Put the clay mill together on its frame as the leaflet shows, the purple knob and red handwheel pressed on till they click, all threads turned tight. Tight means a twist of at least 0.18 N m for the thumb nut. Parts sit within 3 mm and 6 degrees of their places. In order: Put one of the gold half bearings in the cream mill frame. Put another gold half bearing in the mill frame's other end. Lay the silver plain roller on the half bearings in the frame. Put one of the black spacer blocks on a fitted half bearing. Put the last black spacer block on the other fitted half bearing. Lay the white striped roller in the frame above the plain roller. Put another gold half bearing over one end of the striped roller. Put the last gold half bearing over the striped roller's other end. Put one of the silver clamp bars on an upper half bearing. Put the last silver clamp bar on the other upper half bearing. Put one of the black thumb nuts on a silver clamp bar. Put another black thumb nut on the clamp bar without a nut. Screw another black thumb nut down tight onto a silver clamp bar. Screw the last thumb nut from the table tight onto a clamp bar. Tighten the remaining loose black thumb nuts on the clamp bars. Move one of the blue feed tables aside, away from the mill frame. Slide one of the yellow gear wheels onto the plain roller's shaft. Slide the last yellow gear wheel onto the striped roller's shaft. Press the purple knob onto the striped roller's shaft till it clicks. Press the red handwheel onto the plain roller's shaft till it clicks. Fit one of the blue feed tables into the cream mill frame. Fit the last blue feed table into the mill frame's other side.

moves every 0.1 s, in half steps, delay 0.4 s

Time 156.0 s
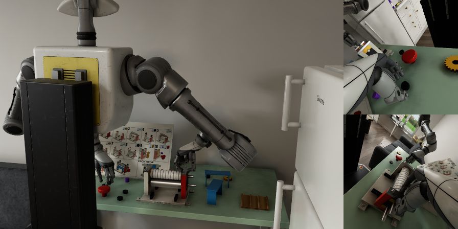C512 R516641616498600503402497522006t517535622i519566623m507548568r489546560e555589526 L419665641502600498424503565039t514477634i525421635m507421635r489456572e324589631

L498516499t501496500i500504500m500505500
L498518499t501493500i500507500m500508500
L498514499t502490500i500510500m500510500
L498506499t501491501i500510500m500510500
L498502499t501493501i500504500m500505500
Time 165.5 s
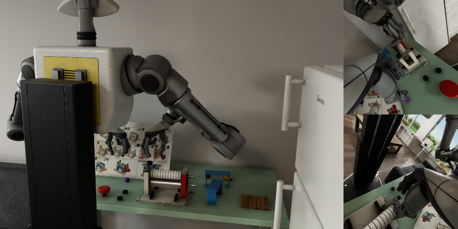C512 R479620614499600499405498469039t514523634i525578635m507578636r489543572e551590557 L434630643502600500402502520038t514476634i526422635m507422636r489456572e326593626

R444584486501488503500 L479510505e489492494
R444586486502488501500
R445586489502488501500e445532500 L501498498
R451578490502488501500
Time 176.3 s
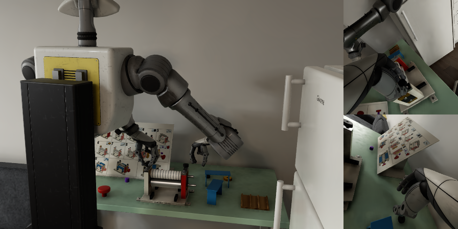C512 R538650664496600502431496572040t514523634i526579636m506579636r489544572e548590562 L473632616503600500402503519017t516466634i525434635m507432635r489454560e366613616

R509530505 Lt499482494
R503522499 Lt499482494
R498508499 Lt499482494
Lt499482494
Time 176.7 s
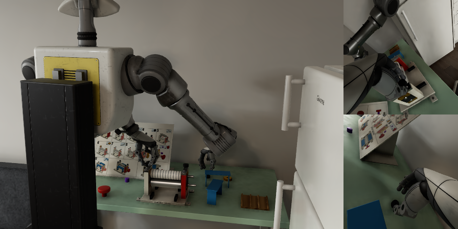C512 R548660672496600502442496581040t514523634i526579636m506579636r489544572e545590569 L473632617503600500402503519017t516466634i525434635m507432635r489454560e366613616

Lt498482494
Lt498482494
L496500498t498482494
L496502498504498500500t498482494
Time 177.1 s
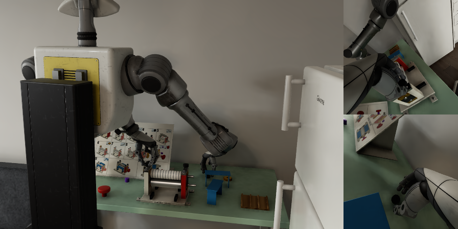C512 R549665672497600503444496583040t514523634i526579636m506579636r489544572e543591572 L473632616503600500402503519017t516466634i525434635m507432635r489454560e366613616

L496504498506498501500t498482494
L496504498t498482494
L496506498t498482494
L496508498t498482494
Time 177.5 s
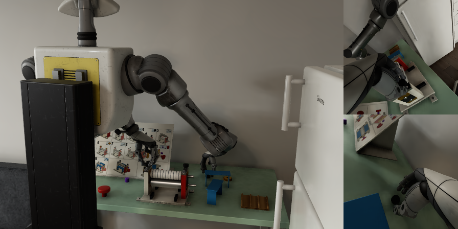C512 R549665673498600503444496583040t514523634i526579636m506579636r489544572e542591572 L473632617503600500402503519017t516466634i525434635m507432635r489454560e366613616

L496508498t498482494
L496506498t497482494
L498504499t497482494
Lt497482494
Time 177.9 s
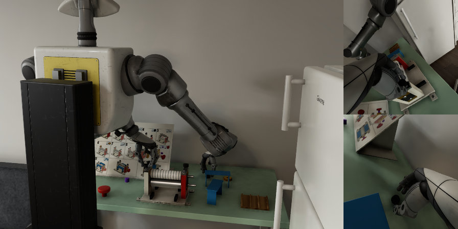C512 R549665673498600503444496583040t514523634i526579636m506579636r489544572e542591572 L472634617503600503402502518017t516466634i525434635m507432635r489454560e365613615

R496498498 Lt497482494
Lt497482494
Lt497482494
R496502498t501503500i500496500m500496500 Lt497482494
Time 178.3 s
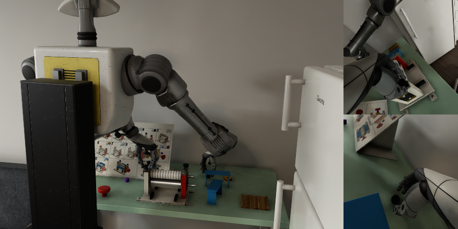C512 R549665672498600503444496583040t514523634i526579636m506579636r489544572e542591572 L472635616503600503402502518017t516466634i525434635m507432635r489454560e365614615

R496510498t501507500i500492500m500492500 Lt497482494
R496516498t501509500i500490500m500490500 Lt497482494
R496516498t502510501i500490500m500489500 Lt496482494i499507498
R496510500t501505501i500494500m500494500 Lt496482494
Rt500500499i499498499m500499499 Lt496482494
